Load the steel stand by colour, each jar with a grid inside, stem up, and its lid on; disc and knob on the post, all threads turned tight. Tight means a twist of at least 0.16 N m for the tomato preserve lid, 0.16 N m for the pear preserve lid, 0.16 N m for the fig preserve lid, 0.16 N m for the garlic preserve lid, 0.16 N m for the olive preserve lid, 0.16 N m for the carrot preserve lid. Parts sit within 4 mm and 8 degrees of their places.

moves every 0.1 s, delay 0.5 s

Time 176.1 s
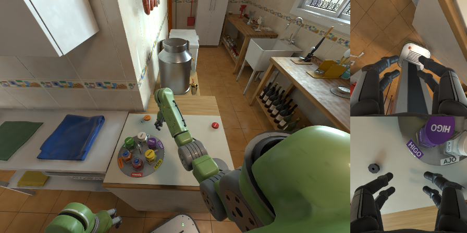C547 R491661382500600500402500521065t518460647i518541647m482541647r482460646e520616313 L436665260500600500567500574040t518528647i518472646m482472646r482528647e465624192

R562510517501468500500
R562509517500470500500
R562509517500473499500
R561509517501475499500
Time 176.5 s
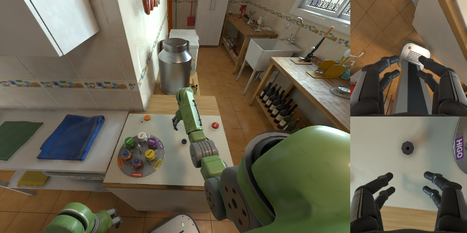C547 R516665389500600499402499479065t518460647i518541647m482541647r482460646e531616315 L436665260500600500567500574040t518528647i518472646m482472646r482528647e465624192

R557509515501479499500
R552508513501482500500
R540505510501486500500
R529503508501489499500
